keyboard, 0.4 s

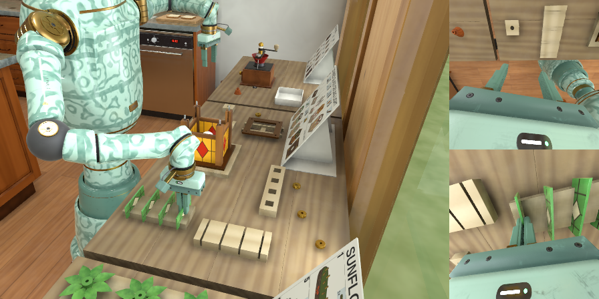R -96 630 731, 0 100 0, -97 0 26, 3. L -54 427 1457, 2 100 1, -49 1 -87, 64. Base. Camera 1468, 1 51 86, 100 -3 0

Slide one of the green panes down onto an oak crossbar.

R> r20 w1 x3
